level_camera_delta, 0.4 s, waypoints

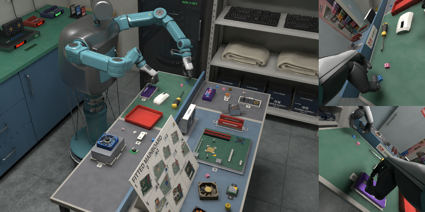R -41 1095 1787, 0 100 0, 92 0 -38, 3, tips 17 33 107, 18 57 108, 6 45 63. L 193 1102 1878, 0 100 0, -37 0 93, 14, tips 17 -27 107, 17 -68 108, 6 -44 74. Base. Camera 1987, 1 58 82, 100 -1 0

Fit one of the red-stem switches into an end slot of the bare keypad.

R499508500500499501498t500506497i501494497m500500500 L500500500500500500499t500500500i500500500m500500500 B500500500
